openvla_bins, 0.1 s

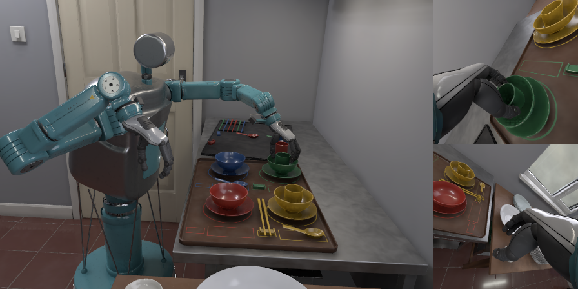R -157 61 854, -4 94 33, 87 19 -46, 48, tips 15 15 124, 21 78 126, 4 78 125. L 252 49 1298, -3 94 33, -85 -20 49, 58, tips 15 -10 124, 21 -84 126, 4 -84 125. Base. Camera 553, 3 -94 -34

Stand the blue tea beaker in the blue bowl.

128 128 128 128 128 128 128 128 128 128 128 128 128 128 128 128 128 128 128 128 128 128 169 128 128 128 128 128 128 128 128 128 128 128 128
